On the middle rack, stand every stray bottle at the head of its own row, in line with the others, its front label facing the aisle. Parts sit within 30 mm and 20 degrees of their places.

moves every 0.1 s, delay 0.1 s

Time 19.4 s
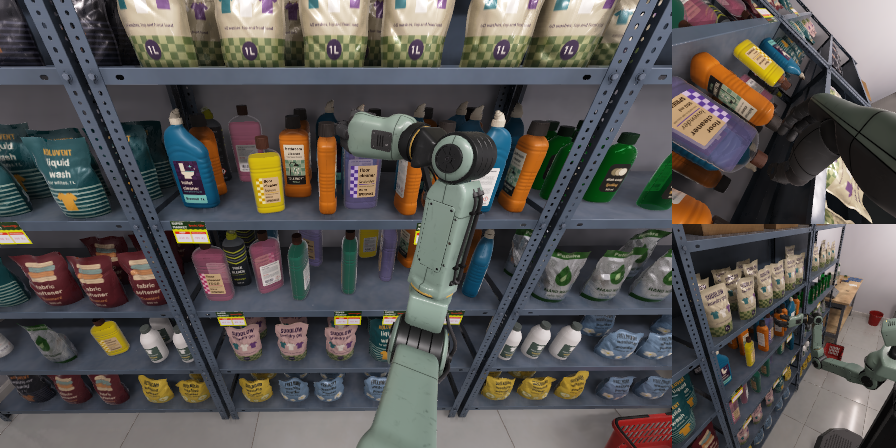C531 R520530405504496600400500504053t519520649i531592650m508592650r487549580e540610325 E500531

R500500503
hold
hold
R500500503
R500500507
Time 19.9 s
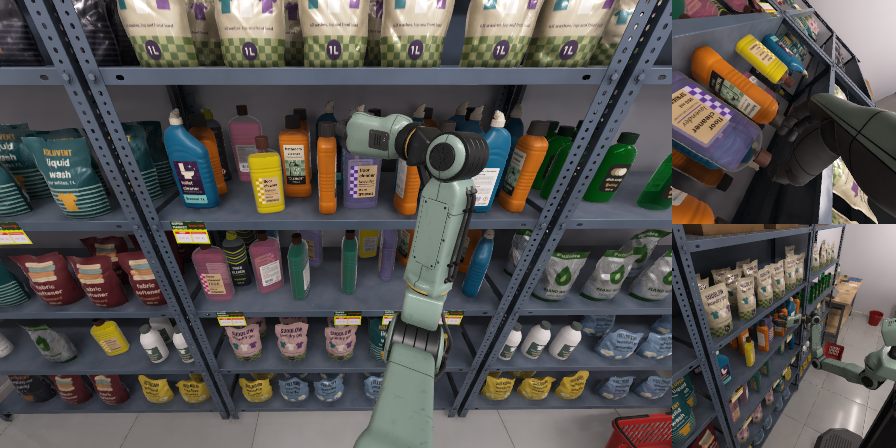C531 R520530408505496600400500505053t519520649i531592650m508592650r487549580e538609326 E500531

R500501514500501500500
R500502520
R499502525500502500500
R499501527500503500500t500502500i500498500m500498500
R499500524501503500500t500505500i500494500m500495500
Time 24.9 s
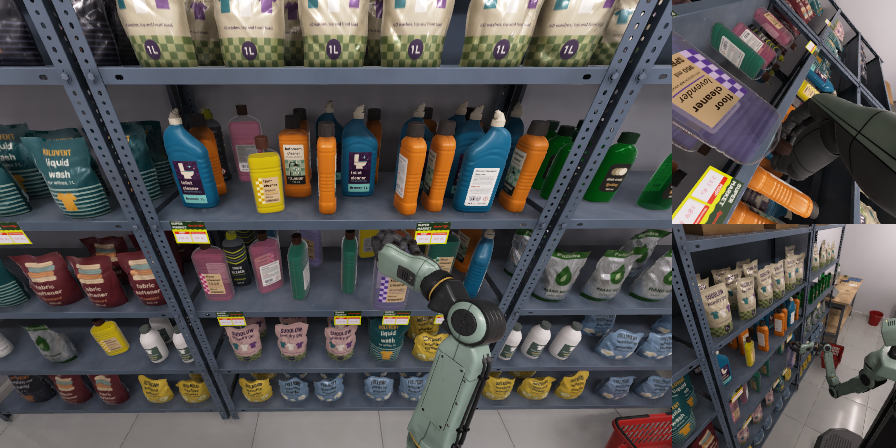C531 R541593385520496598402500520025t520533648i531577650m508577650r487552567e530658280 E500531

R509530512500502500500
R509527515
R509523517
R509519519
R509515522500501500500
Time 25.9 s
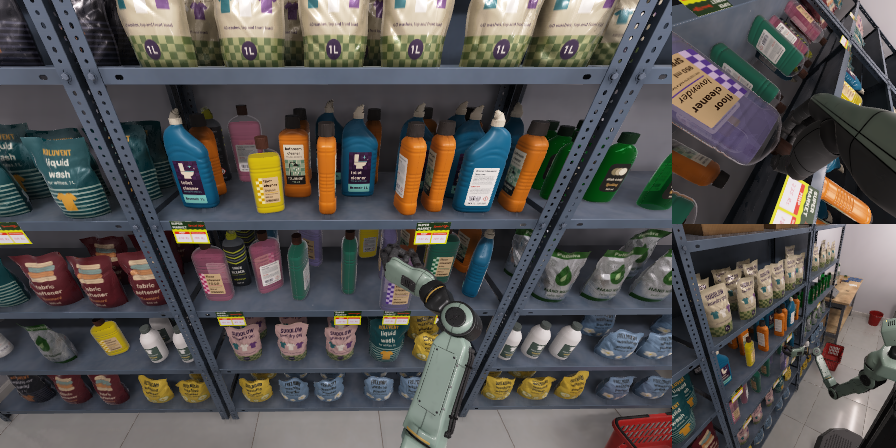C531 R552617407523496597403500523025t520533648i531577650m508577650r487552567e529657282 E500531

R505498519
R504498515
R503498511
R502499507
R501501504
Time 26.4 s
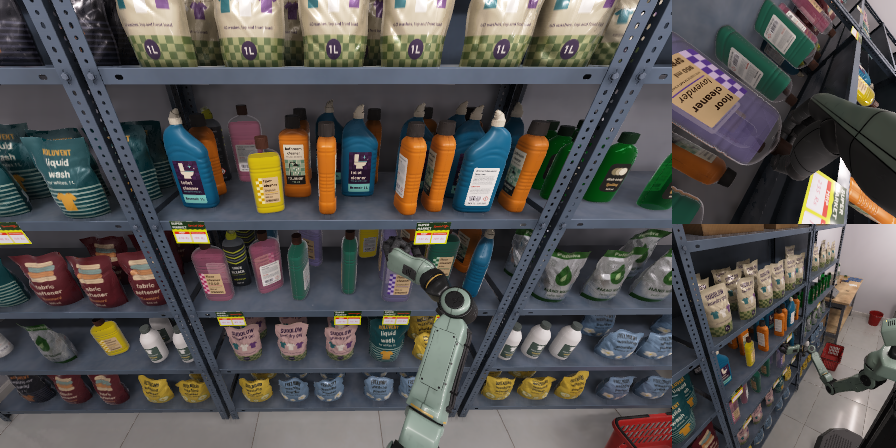C531 R555618418522496597403500522025t520533648i531577650m508577650r487552567e532653289 E500531

R500502501t497528491i499486496
R500502500
R500503499
R500504498500499500500t497522493i498489497m500490496
Rt499508498i499497499m500496499
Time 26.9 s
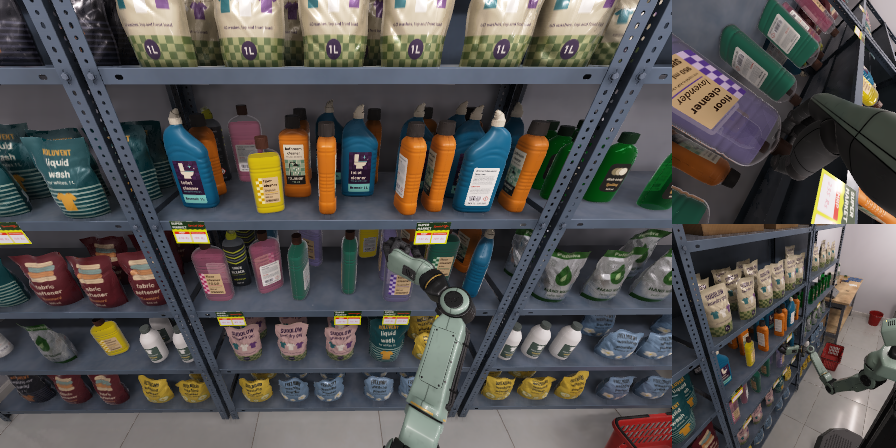C531 R556621419523496597403500523025t520533649i532577650m508577650r487552567e532652289 E500531

Rt501500500i500501500m500501500
R499502500t501500500i500501500
Rt501500500i500501500m500501500
Ri500502500m500501500
Rt500499500i500504500m500503500
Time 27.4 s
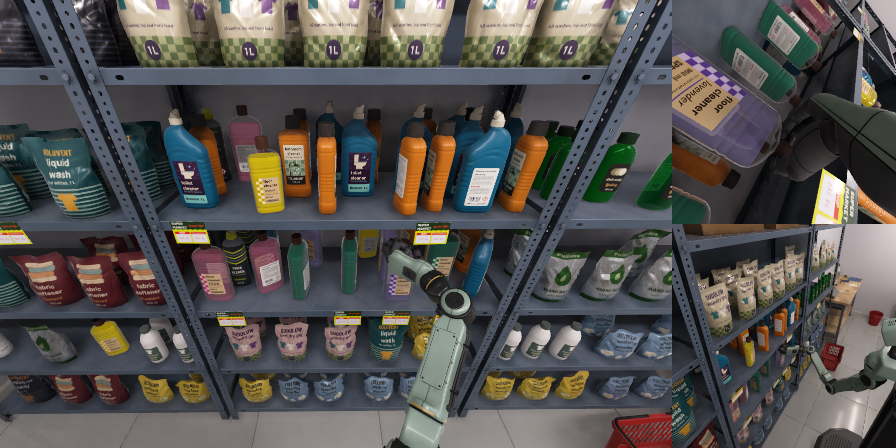C531 R556621419522496598402500522029t520530649i531578650m508579650r487552567e532652289 E500531

Rt500497499i500507500m500505500r500499503
Ri500506500r500499506
Rr500499506
Rt500499500m500502500r500499507
Rt500496501i500503500m500505500r500499506
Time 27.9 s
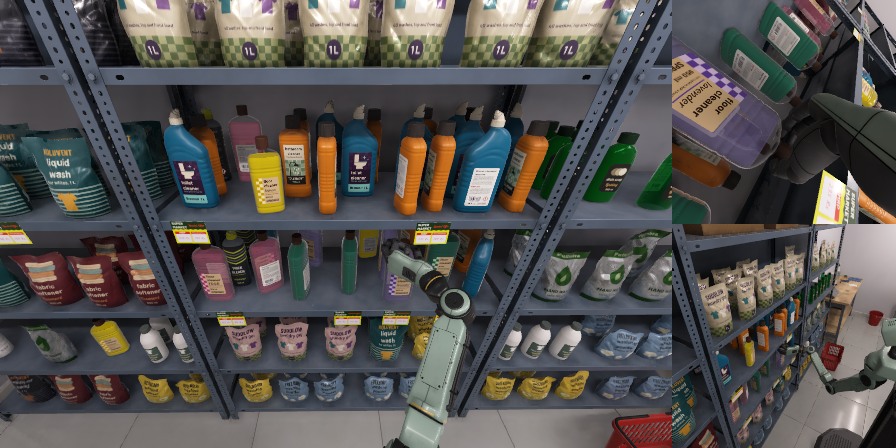C531 R556621419522496598402500522038t520527648i531585650m508584650r487551573e532653289 E500531

Rt500493501i500506500m500508500r500498505
Rt500494500i500506500
hold
hold
hold
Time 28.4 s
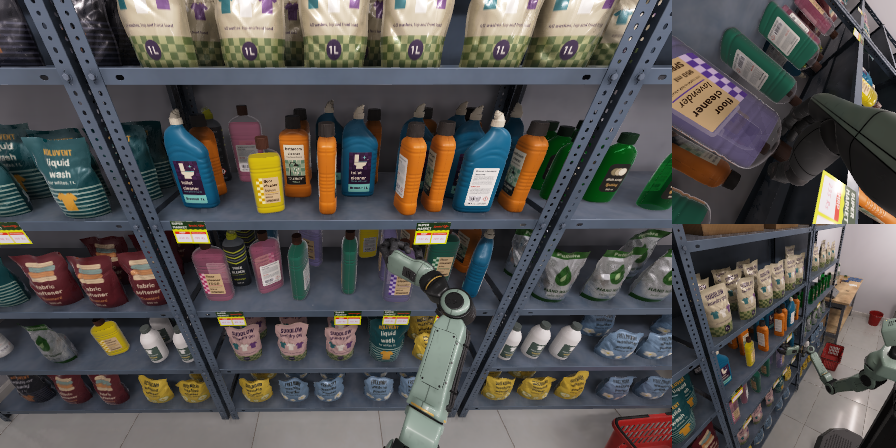C531 R556621419522496598402500522052t520520649i531592650m508592650r487548579e532653289 E500531

hold
hold
hold
R499500497
R498500494
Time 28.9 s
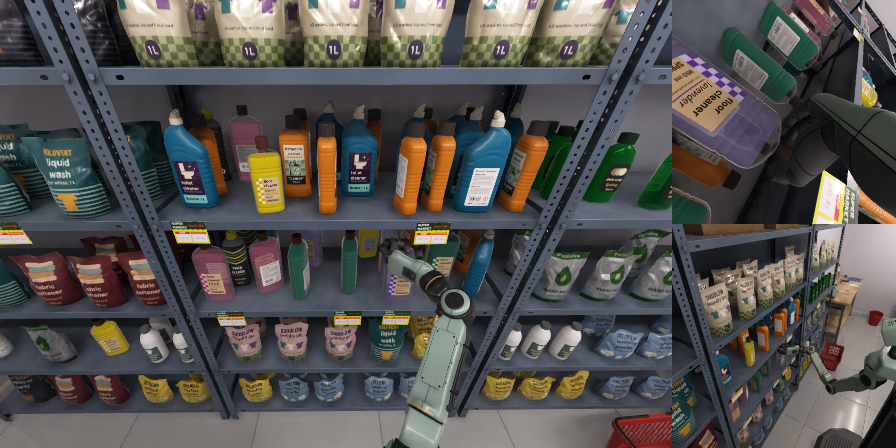C531 R556621419522496598402500522053t519520648i531592650m508592650r487548579e532653289 E500531

R497500488
R496501482
R496501477500501500500
R496500475
R497499475
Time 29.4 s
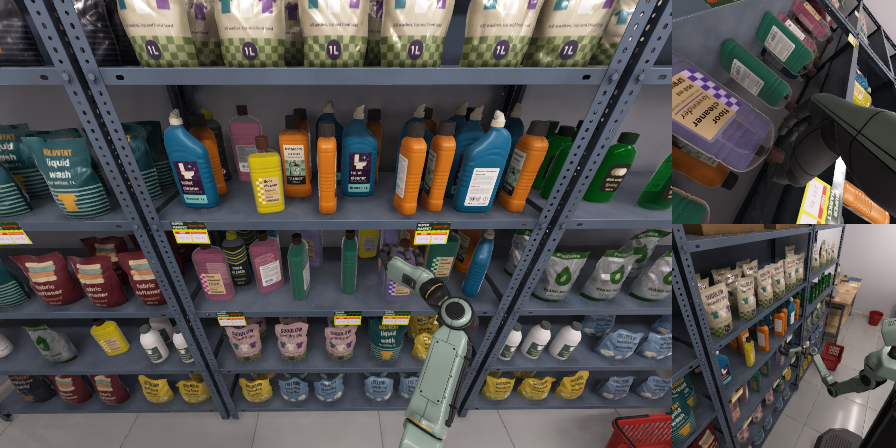C531 R554622411522496597403500523053t519520648i531592650m508592650r487548579e530657283 E500531

R499499477
R500499484
R500499491
hold
hold
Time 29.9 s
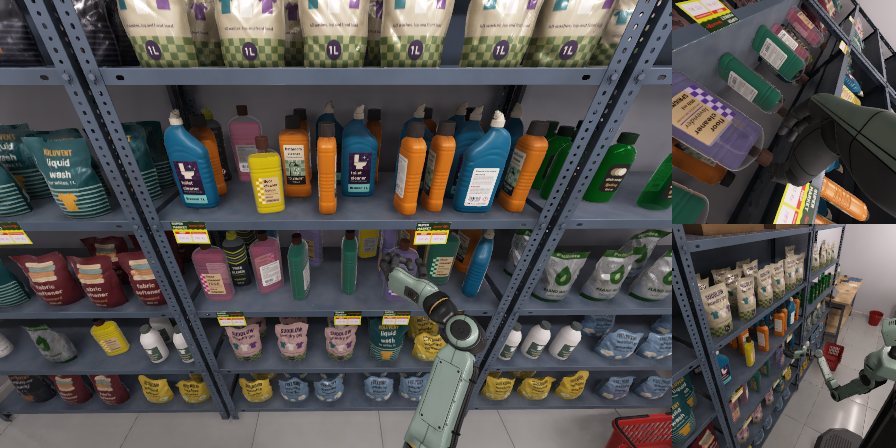C531 R553621401523496597403500523053t519520648i531592650m508592650r487548579e528660276 E500531

hold
R497500501
R492500503
R483500507
R474500510500501499500
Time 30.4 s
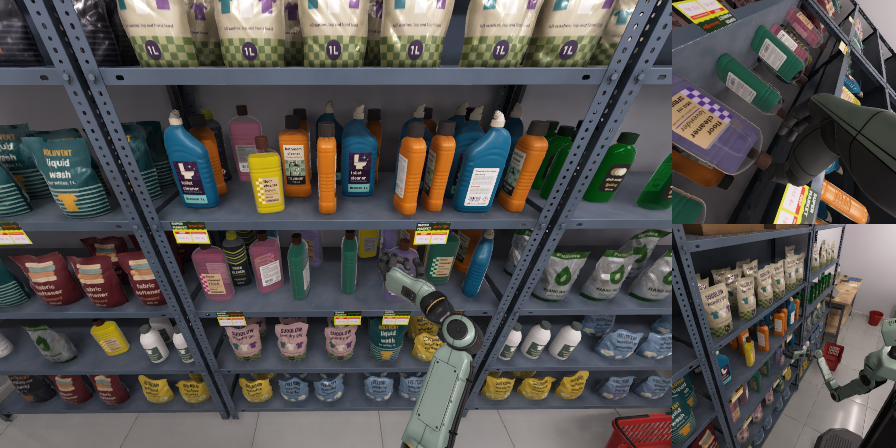C531 R551621402523496597403500523053t519520648i531592650m508592650r487548579e527661276 E500531

R464500514
R458499517
R455500518
R456500518
R463500517500501500500
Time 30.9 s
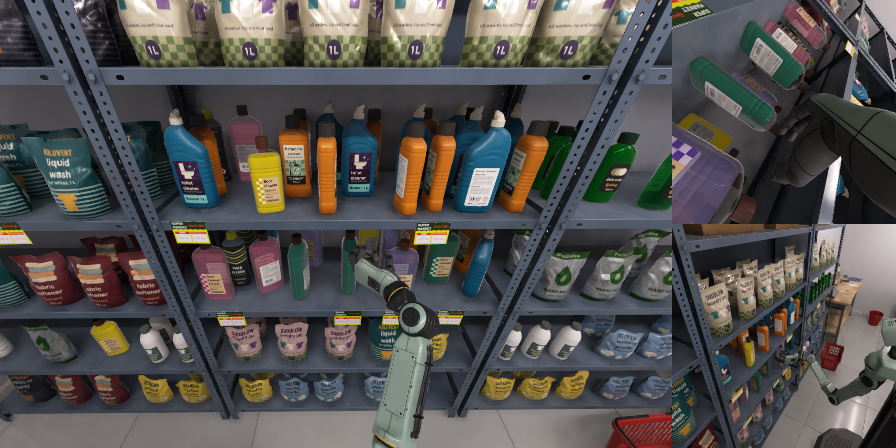C531 R529621411524496597403501524053t519520648i531592650m508592650r487548579e519661279 E500531

R472500514
R482500510
R491500506
R497500502
hold
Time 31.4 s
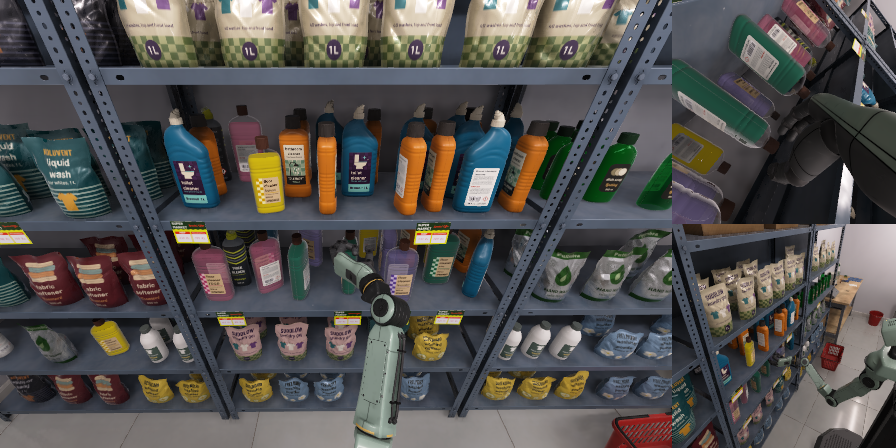C531 R518621417525496597403501525053t519520648i531592650m508592650r487548579e514661282 E500531

R500499500
hold
hold
R499500502
R497500505501500501500
R493500511
